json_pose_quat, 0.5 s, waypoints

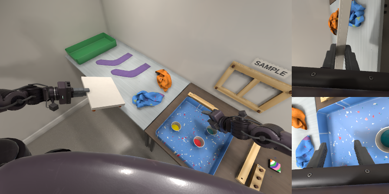R 473 -275 156, 58 25 -78, -46 -69 -56, 54. L 432 395 275, 57 -67 -47, -30 35 -88, 17. Base. Camera 125 15 766, 56 11 -82, 19 -98 0
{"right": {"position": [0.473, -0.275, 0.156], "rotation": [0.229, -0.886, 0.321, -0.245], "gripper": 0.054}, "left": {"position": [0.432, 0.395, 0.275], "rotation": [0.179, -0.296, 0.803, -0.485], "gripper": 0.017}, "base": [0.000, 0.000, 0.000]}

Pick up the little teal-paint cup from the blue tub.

{"right": {"position": [0.450, -0.306, 0.139], "rotation": [0.326, -0.699, 0.627, -0.109]}, "left": {"position": [0.432, 0.395, 0.276], "rotation": [0.177, -0.297, 0.803, -0.485], "gripper": 0.000}}
